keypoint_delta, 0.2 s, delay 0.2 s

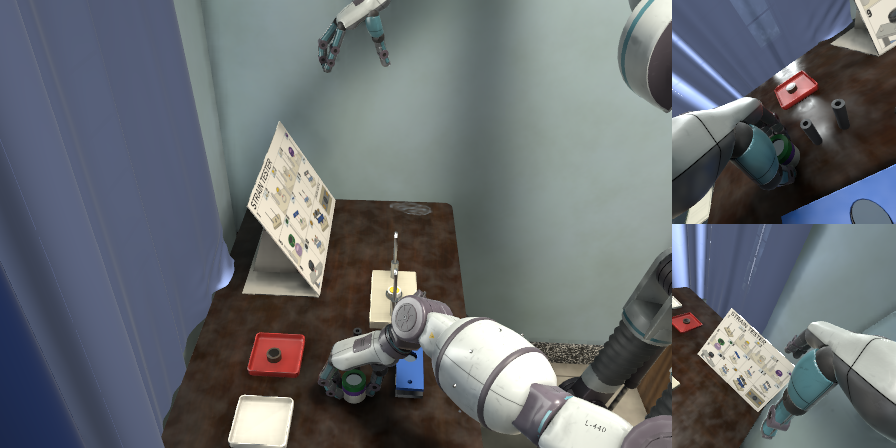R 38 507 1359, 0 100 0, -99 0 -16, 119, tips 21 -14 152, 30 130 154, 6 130 155. L 18 953 752, -2 100 1, 100 2 -9, 40, tips 21 -28 153, 34 -89 155, 9 -88 154. Base. Camera 976, -1 59 81, 100 2 0

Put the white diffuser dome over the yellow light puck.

R500500500 L504447511486501500516501498t501487498i499506499m501508498 B500500500
